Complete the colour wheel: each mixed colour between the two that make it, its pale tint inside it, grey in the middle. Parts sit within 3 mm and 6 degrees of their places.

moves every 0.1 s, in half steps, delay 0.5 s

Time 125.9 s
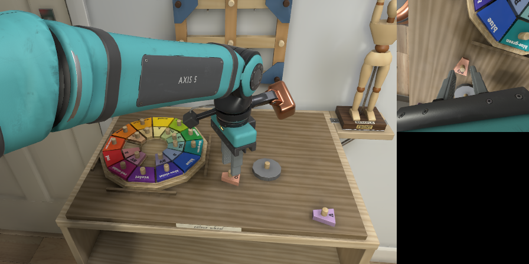C537 R516622378500600500461500592030

hold
hold
R498494499
R498476499
R497452498
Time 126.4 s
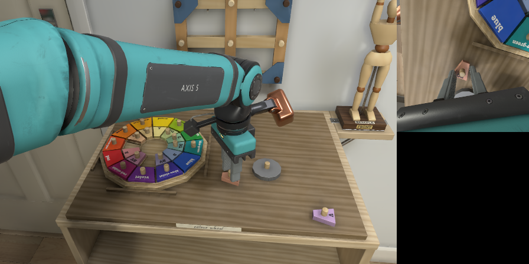C537 R516626378500600500461500592018

R493434500501492498500
R486430503501482498500
R476442509500464500500
R463456515500448500500
R450474520500428500500
R440486524500412500500
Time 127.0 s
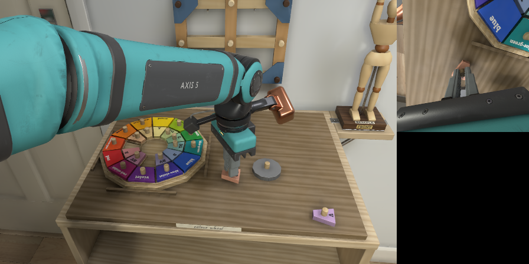C537 R516623378500600500461500592010

R436494526500402500500
R434498527500400500500
R433498529500400500500
R433498529499400502500
R433498529499398502500
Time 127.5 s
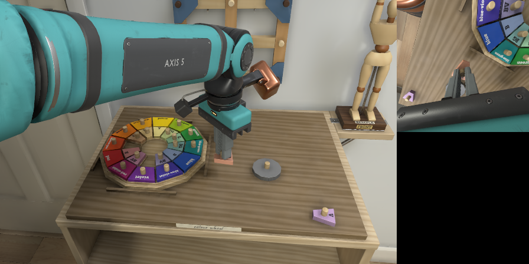C537 R511612380500600500438500578010

R434498527499398502500
R434498527501398503500
R434498527502400501500
R434498530502400501500
R435498528500400500500
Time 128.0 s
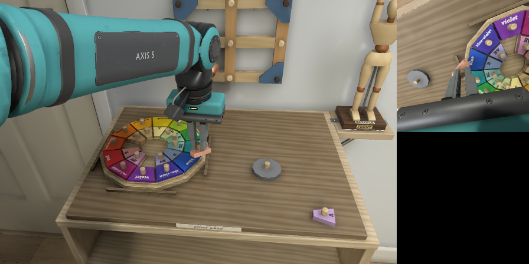C537 R498612386501600500401501517010

R435498528499398502500
R434498527499398502500
R434498527499398502500
R433498529500400500500
R433498529500400500500
